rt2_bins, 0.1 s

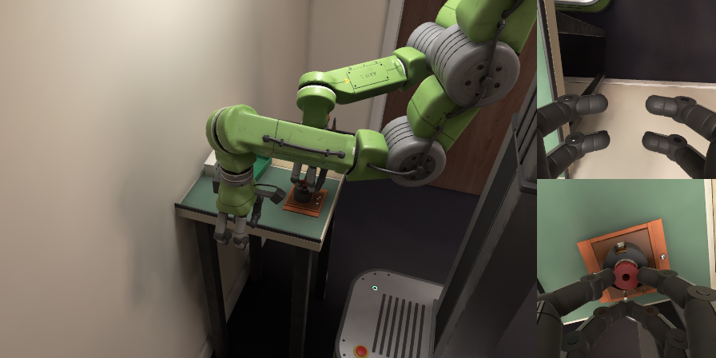R 355 83 59, 0 0 -100, -23 -97 0, 17, tips 18 -16 145, 18 17 146, -18 4 146, -18 -5 145. L 436 325 100, 0 0 -100, -4 100 0, 31, tips 18 23 131, 18 -23 131, -18 -22 130, -18 23 130. Base. Camera 168 885 761, 27 -72 -64, -94 -34 0

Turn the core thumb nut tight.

0 130 131 128 128 127 85 250 128 128 128 128 128 128 128 128 128 128 128 128 128 128 128 128 128 128 194 128 128 128 128 128 128 128 128 128 128 128 128 128 128 128
